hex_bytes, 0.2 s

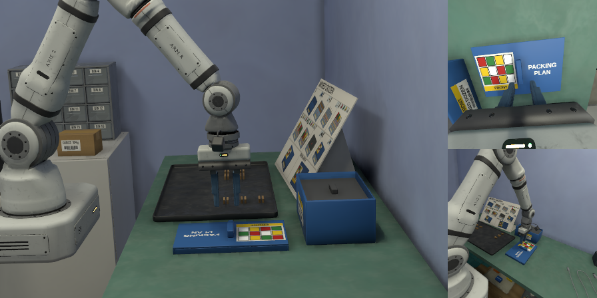R -12 433 1430, 1 100 0, -100 1 3, 32. Base. Camera 520, -1 22 98, 100 4 0

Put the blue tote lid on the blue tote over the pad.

8167DF9168058007EEB5B800800800
